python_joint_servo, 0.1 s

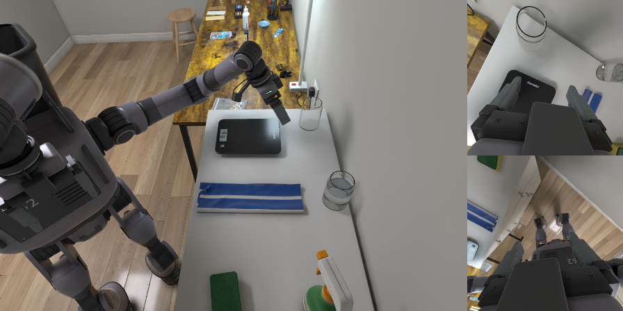R joints 154 -9 -116 59 -20 101 -121, 338 48 1227, 0 0 -100, 0 -100 0, 94. L joints -21 81 63 92 -114 108 -133, 331 659 1079, 34 29 -89, 86 -49 17, 94. Torso joints 327. Camera 776 119 1666, -52 40 -75, 67 74 -6
right.servo_j([2.680, -0.154, -2.021, 1.029, -0.354, 1.755, -2.115])
right.gripper.move(0.094)
left.servo_j([-0.368, 1.411, 1.104, 1.605, -1.992, 1.888, -2.324])
left.gripper.move(0.094)
torso.move(0.327)

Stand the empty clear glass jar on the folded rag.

left.servo_j([-0.379, 1.484, 1.080, 1.407, -2.072, 1.788, -2.535])
